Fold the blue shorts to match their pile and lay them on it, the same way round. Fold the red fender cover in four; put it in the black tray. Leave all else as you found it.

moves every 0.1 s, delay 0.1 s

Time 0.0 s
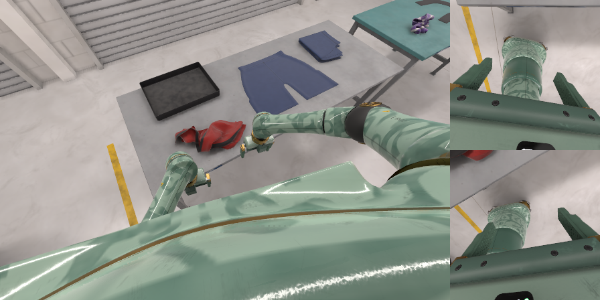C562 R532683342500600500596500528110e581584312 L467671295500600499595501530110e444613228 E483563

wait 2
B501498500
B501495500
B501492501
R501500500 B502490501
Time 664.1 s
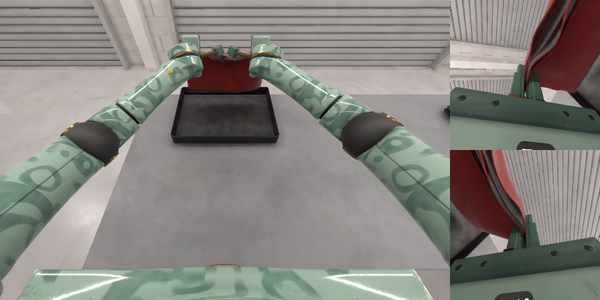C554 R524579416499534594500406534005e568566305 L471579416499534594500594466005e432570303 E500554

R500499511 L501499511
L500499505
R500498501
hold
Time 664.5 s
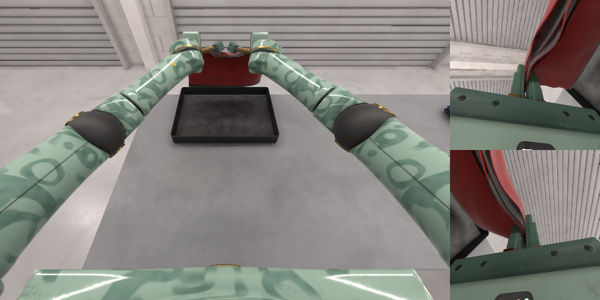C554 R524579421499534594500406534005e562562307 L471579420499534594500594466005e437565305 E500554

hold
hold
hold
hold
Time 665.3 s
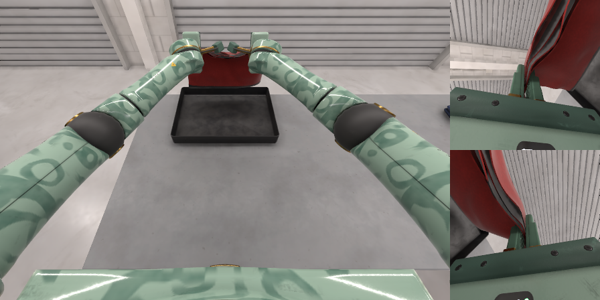C554 R524579421499534594500406534005e562562307 L471579420499534594500594466005e437566305 E500554

hold
hold
R499505499e500507500 L500504500e501506501
R499514500e498522500 L500514500e503520501
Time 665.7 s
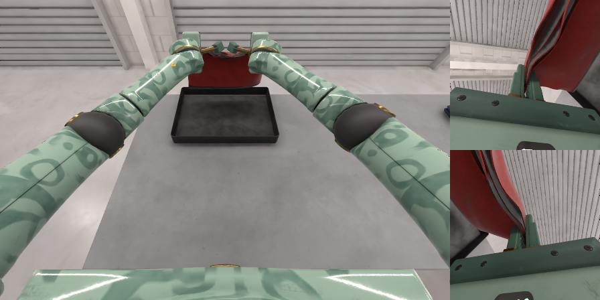C554 R524579421499534594500406534005e562562307 L471579420499534594500594466005e437566305 E500554

R500522500499500500500e497534500 L500523500e504532500
R500525501e497537500 L500525501500500500500e504534500
R500523500e498536500 L500523500e503533501
R500520498e499535500 L501519498e502532501
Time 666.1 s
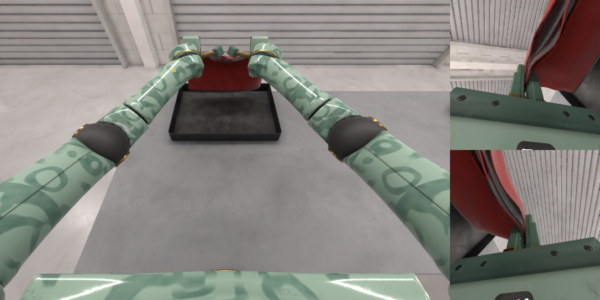C554 R524582418499535594500406535005e561566304 L471582417499535594500594465005e438569302 E500554

R500514499501500500500e499532501 L500514498e501530501
R500506499e498528501 Le502526502
R500498499501500500500e498515500
L500497499501499500500
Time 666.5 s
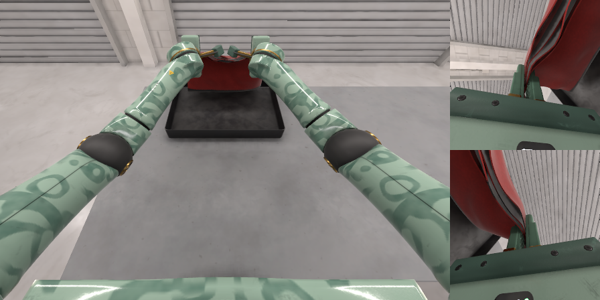C554 R524579414499535594500406535005e561572301 L471579414499535594500594465005e439574299 E500554

L500497498
R500501498
hold
hold
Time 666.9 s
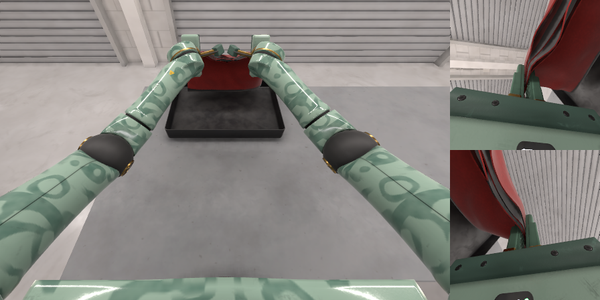C554 R524579414499534594500406534005e560573301 L471579414499534594501594466005e439575299 E500554

hold
hold
hold
R500500504 L500500503
R500502508 L500502508
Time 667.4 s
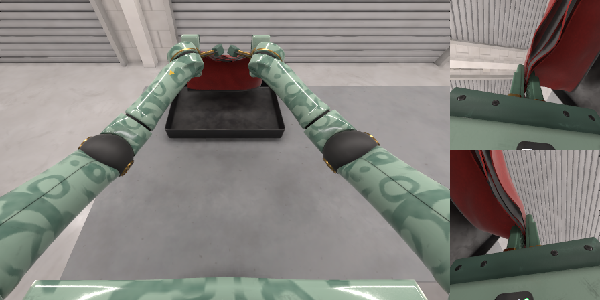C554 R524579414499534594500406534005e560573301 L471579414499534594501594466005e439575299 E500554

R500505511 L501504512500501500500
R500506513 L501506513
R500508512 L500508513
R500509511 L500510512
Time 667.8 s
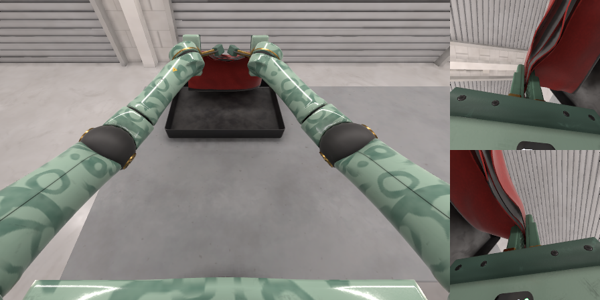C554 R524581419499534594500406534005e557569303 L471581419499534594500594466005e442570302 E500554

R500512510 L500512510
R500514508 L500514508
R499514502 L500514502499500500500
R500515495499500499500 L500513495498500500500
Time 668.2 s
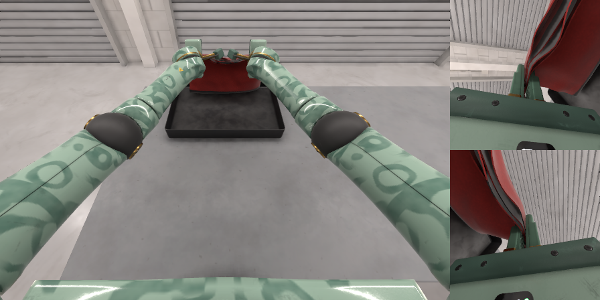C554 R524586424499534594500406534005e551564305 L471587424499534594500594466005e447564304 E500554

R501513490497500500500 L500513489498500500500
R501510486497500500500 L500510486497500500500
R500507484497500500500 L500508484497500500500
R500506482496500500500 L499506482497500500500
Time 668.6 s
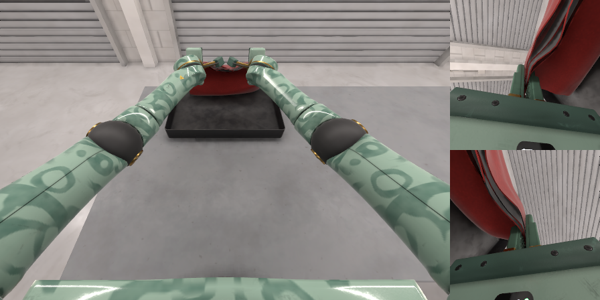C554 R524592421499537593499407537005e553569303 L471592420499537593500593463005e445569302 E500554

R500506482496500500500 L500506482496500500500
R500507482495500500500 L500506483495500500500
R501507483495500500500 L500507483494500500500
R500506483495500500500 L500507483494500500500
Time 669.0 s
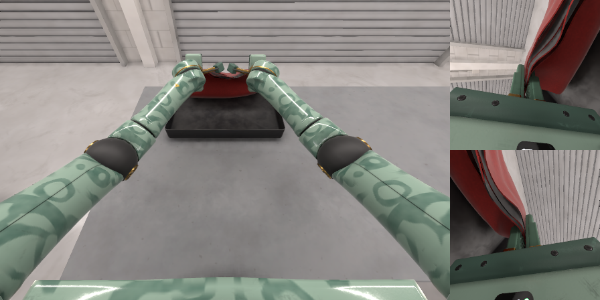C554 R524595413499543590499410543005e558576299 L471595413499543590500590457005e441577298 E500554

R500506484495500500500 L500506484495500500500
R500505486495500500500 L500505486496500500500
R500505489496500500500 L500504489496500500500
R500503493497500499500 L500502492
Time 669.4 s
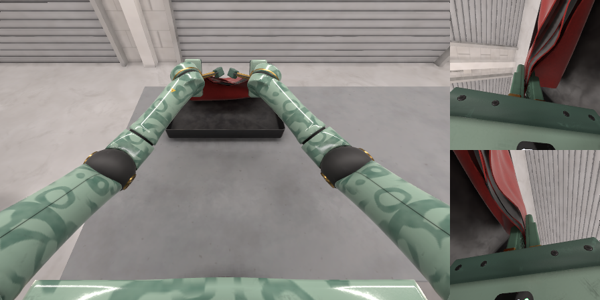C554 R525598406499549587500413549005e561581297 L471598406500550587500587450005e439582295 E500554

R500501496 L500501496499500500500
hold
L500499499
hold
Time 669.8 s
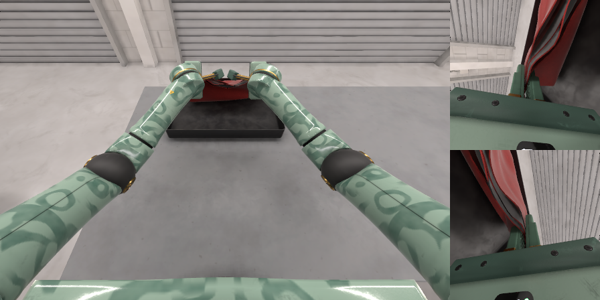C554 R525599404499552586499414552005e561582296 L471599404500552586500586448005e438583294 E500554

hold
hold
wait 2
R500502494498500500500 L500502495498500500500
R500505488496500501500 L500505489496500500500
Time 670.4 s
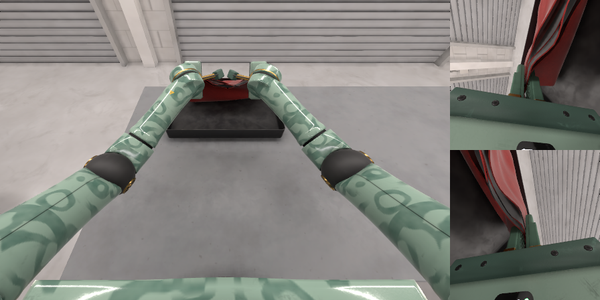C554 R525599404499552586499414552005e561582296 L471599403500552586500586448005e438584294 E500554

R500508483494500501500 L499508484494499500500
R500511480493501500500 L499510480493499500500
R500513479492501500500 L500512479492500500500
R500513479492500500500 L500513479492500500500
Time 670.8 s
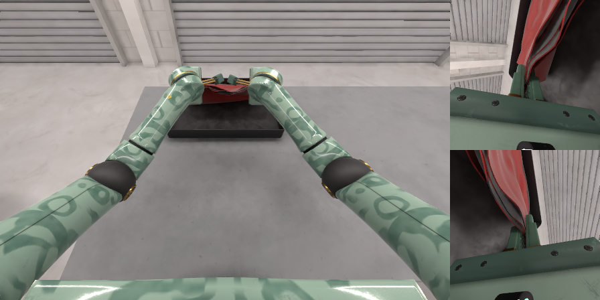C554 R524603397499559581500419559005e562586293 L471603396499559580501580441005e438587291 E500554

R501513480492500500500 L500513480492500500500
R501515480491500500500 L500515480491500501500
R500516481491500500500 L500516481491500500500
R499517482491500499500 L500516482491500500500
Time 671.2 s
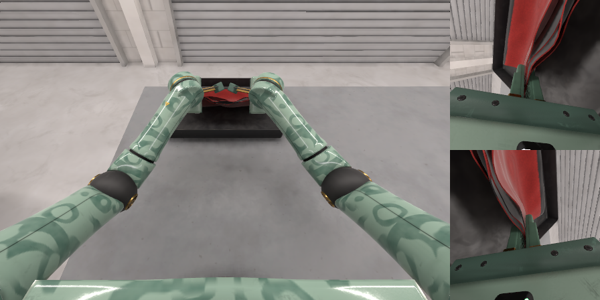C554 R525610388499569572500428569005e563590290 L471610388499569572501572431005e438591288 E500554

R499518483490500499500 L500518484490500500500
R500518485490500500500 L501519485491500500500
R500517489491500500500 L501517488492500500500
R500516492493500500500 L500515492492500500500
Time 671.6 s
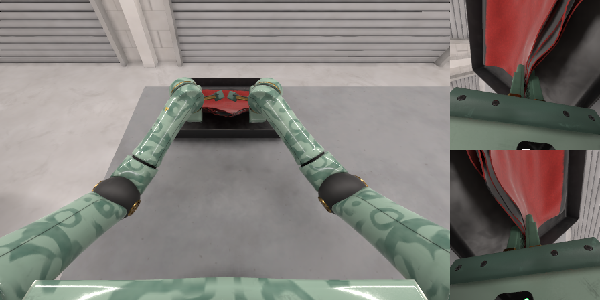C554 R525618381499578562500438578005e562592287 L472618381499578563501563422005e439594285 E500554

R500512495494500500500 L499512495493500500500
R500509496495500500500 L500509497496500500500
R500504498 L500504498498500500500
hold
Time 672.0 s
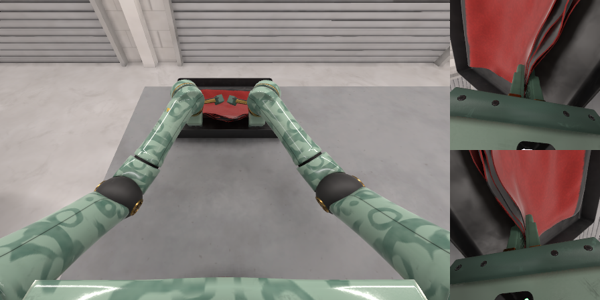C554 R525623379499583556499444583005e560592287 L472623379499583556501556417005e441594285 E500554

L500499499
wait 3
R500498500500500500511 L500499499500500500511
R500498500501500500521 L500499499500500500521
R500498499
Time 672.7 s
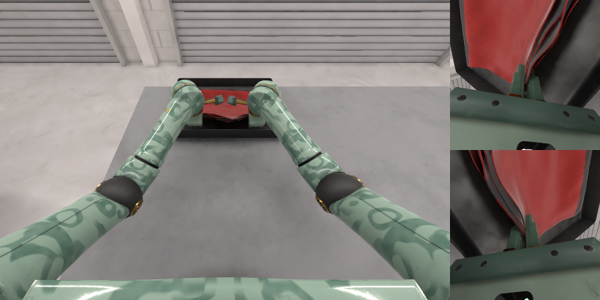C554 R525623380499583556499444583010e560592288 L472623379500583556501556417007e441594285 E500554

R500498498 L500499498
R500498496 L500498496
R500497494 L500497495
R501495492499500500500 L500495493499499500500
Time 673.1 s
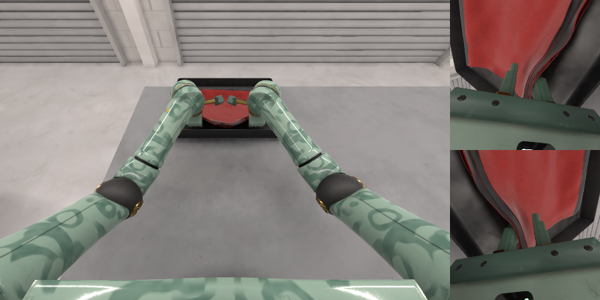C554 R525622379499583556499444583026e560593287 L472623378500583556501556417026e441594285 E500554

R501494491498500500503e503500499 L500494491
R500493491498500500500e502500500 L500493490498500500500
R500492491497500500500 L500492490497500500500
R500491491497500500500 L500491491497500500500
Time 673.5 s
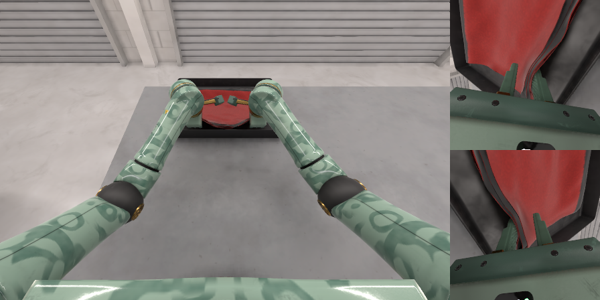C554 R525620375499584555499445584029e562594286 L471621375499584554501554416026e441596283 E500554

R500489491498500500500 L500489491498500500500
R500488490498500500500 L500487491498500500500
R500486491498500500500 L500486491498500501500
R500484492 L500484492498500500503
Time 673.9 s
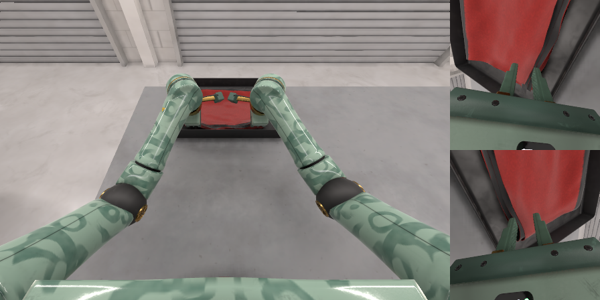C554 R525616371499586552499448586029e561594285 L472616371499586551501551414026e443596282 E500554

R500482492 L500482492499500500500
R499480492 L500479493
R500478494 L500478494
R501479495 L500479495
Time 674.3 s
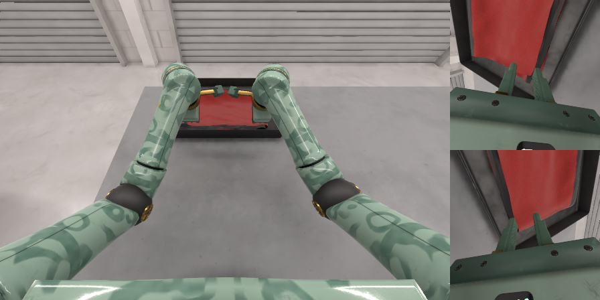C554 R525608368499586551499449586029e558594285 L472608367499587550501550413029e447596282 E500554

R500483496 L501483496
R500490498 L500490498
R500496499
hold
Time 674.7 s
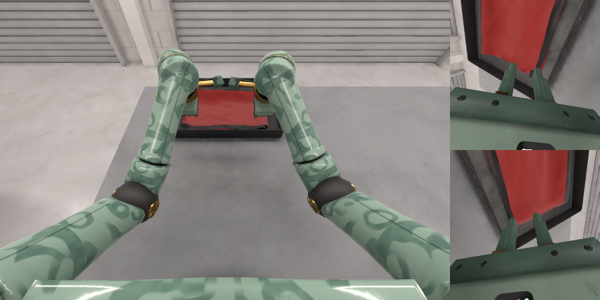C554 R525601367499586551499449586029e556593286 L472601366499587550501550413029e450594283 E500554

L500500499
Le495500501
Le483498506
Le471494510
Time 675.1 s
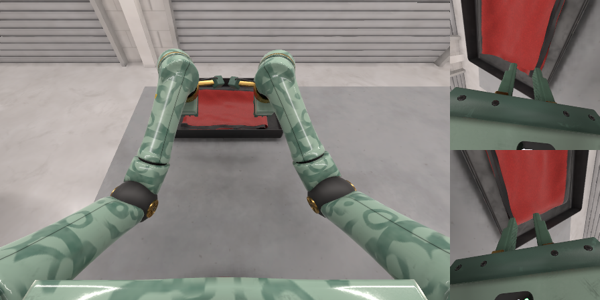C554 R525601366499586551499449586029e556593286 L472601366499587550501550413029e450594284 E500554

Le466490512
Le465487513
Le465484514
L500500499e466480514
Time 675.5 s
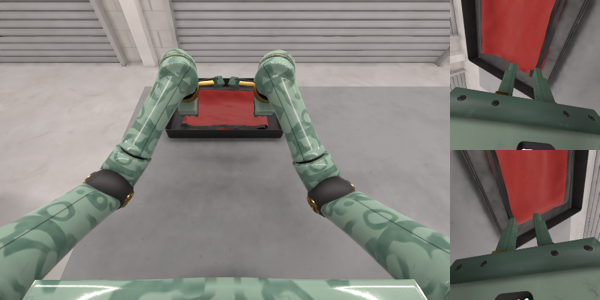C554 R525601366499586551499449586029e556593286 L472601366499587550501550413029e436590288 E500554

Le468476514
Le471473513
Re507497503 L500500499e478476510
Re520492508 Le489487505
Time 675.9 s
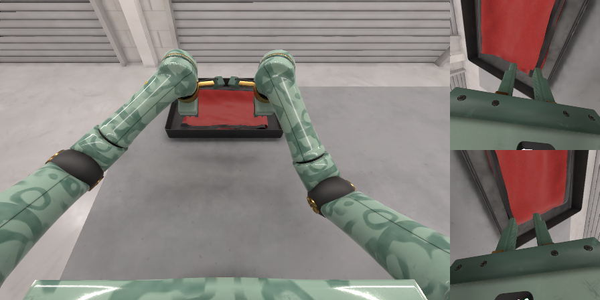C554 R525601366499586551499449586029e556593286 L472601366499586550501550414029e422580294 E500554

Re529486512
R500500500e532482513 L500499500
Re531479514
Re529477513
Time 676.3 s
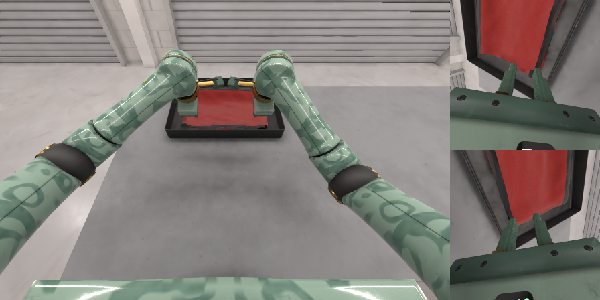C554 R525601367500586551499449586029e567588291 L472601366499587550501550413029e419577296 E500554

Re528474513
R501499499499499500540e525472512 L500498499500500500540
R504493496500499500540e520479507 L498492496501500500540
R507484492501500500540 L494484493502500500540
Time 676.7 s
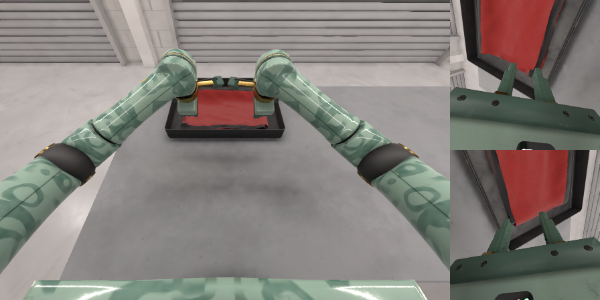C554 R525601366500586551499449586064e578577296 L472601365499587550501550413046e419577295 E500554

R511476487503500500540 L489476487503500500540
R514471483504500500500 L485471482505500500540e478490497
R517473480504500500500 L483474479505500500500e473489495
R519478478504500500500 L481479477504500500500
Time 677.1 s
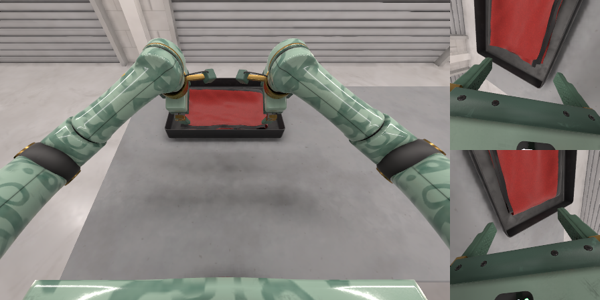C554 R530590360500584555499445584109e586573296 L466590360499583555501555417109e413575295 E500554

R520483476504500500500 L480483475504500500500
R521485474504500500500 L480485473505500501500
R522487471504500500500 L479487471505500501500
R523488470505500500500 L477489469504500500500
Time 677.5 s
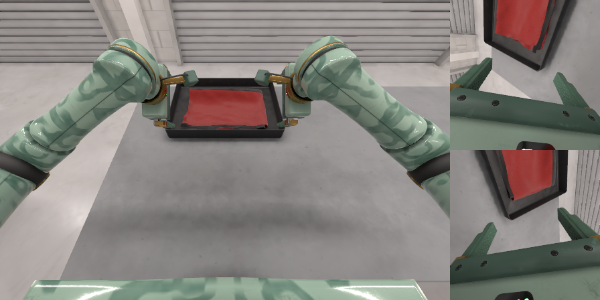C554 R539583350499580560499440580109e597571291 L458583348499579561501561421109e401572290 E500554

R523490471504500500500 L478492469503500500500
R521493472503500500500 L479494472503500500500
R517497476503500500500 L483496477503500500500
R513498482 L487498482502500500500e485500485
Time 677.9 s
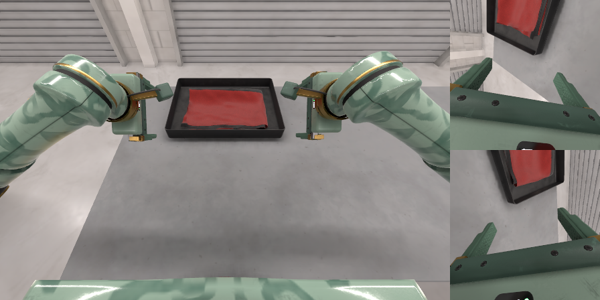C554 R548579337499576565499435576109e610568282 L449579336499575566501566425109e388570282 E500554

R508499490501500500500 L492500489
hold
hold
hold
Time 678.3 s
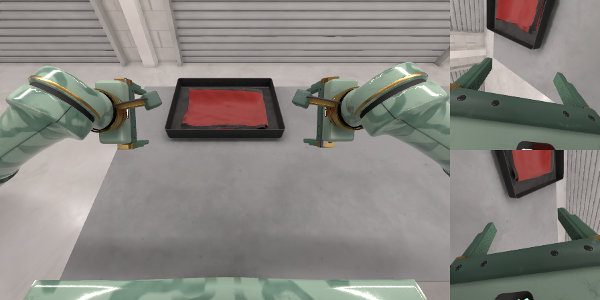C554 R551579334499574567499433574109e615567278 L446579332499574567501567426109e384570277 E500554

hold
hold
hold
hold
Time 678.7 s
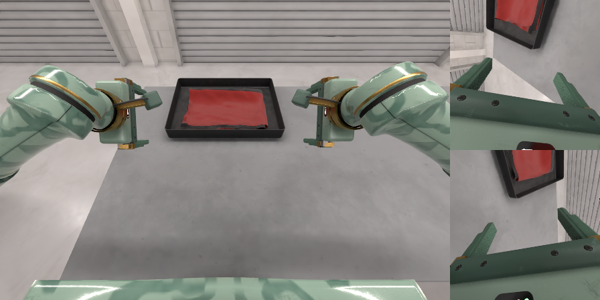C554 R551579334499575567499433575109e615567278 L446579332499574567501567426109e384570278 E500554

hold
hold
hold
hold
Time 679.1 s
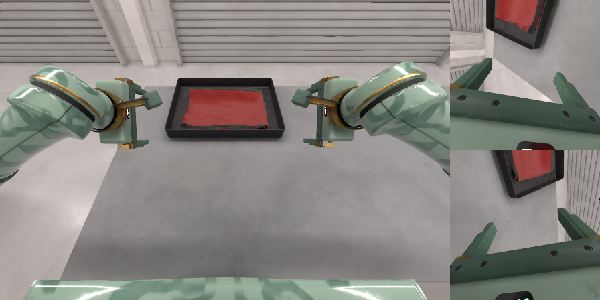C554 R551579334499575567499433575109e615567278 L446579332499574567501567426109e384570278 E500554

done
